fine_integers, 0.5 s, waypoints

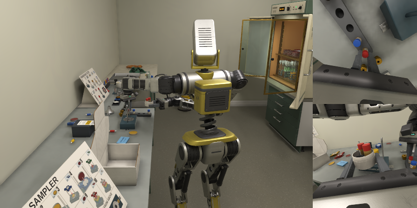R 380 241 138, -8 100 0, 100 8 0, 57. L 578 353 50, 0 0 -100, -40 92 0, 17. Base. Camera -1305 648 687, 92 -25 -30, -27 -96 -1
38021,24147,13797,-11451,-12496,-11494,5680,57844,35286,5015,-6390,30748,32,1723,0,0,0

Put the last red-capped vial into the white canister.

38011,24139,13844,-11425,-12496,-11487,4682,57825,35256,9043,-6246,30793,45,1421,5,-15,0
